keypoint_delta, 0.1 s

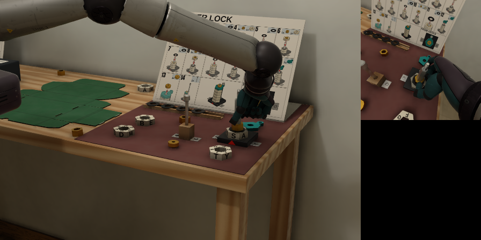R 145 414 1210, -35 92 16, 46 2 89, 19, tips 17 23 106, 17 71 108, 6 43 74, -10 40 66, -21 39 59. Base. Camera 465, 0 32 95, 100 -1 0

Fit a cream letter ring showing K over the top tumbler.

R499457501498500494503500504t499495500i499506500m500500499r500500500l500500500 B500500500
